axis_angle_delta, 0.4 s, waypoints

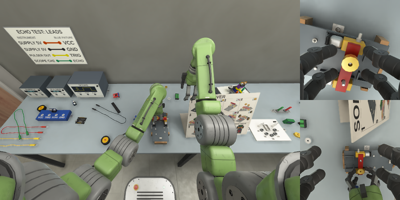R 552 -209 1089, 0 0 -100, -100 -1 0, 74, tips 18 -45 146, 18 45 147, -18 45 147, -18 -45 147. L 509 -41 888, 0 0 -100, 97 24 0, 33, tips 19 24 147, 18 -25 147, -18 -24 146, -18 24 146. Base. Head 0 52. Camera 109 -1 1582, 62 0 -79, 0 -100 0

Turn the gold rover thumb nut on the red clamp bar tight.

right position: 0.0 0.0 0.0; rotation: -0.99 -0.15 0.04 0.1; gripper: 7.4; thumb: 0.0 0.0 0.0; index: 0.0 0.0 0.0; middle: 0.0 0.0 0.0; ring: 0.0 0.0 0.0
left position: -0.1 0.3 0.0; rotation: 0.00 0.00 1.00 53.1; thumb: 0.0 0.0 0.0; index: 0.0 0.0 0.0; middle: 0.0 0.0 0.0; ring: 0.0 0.0 0.0
base: 0.0 0.0 0.0
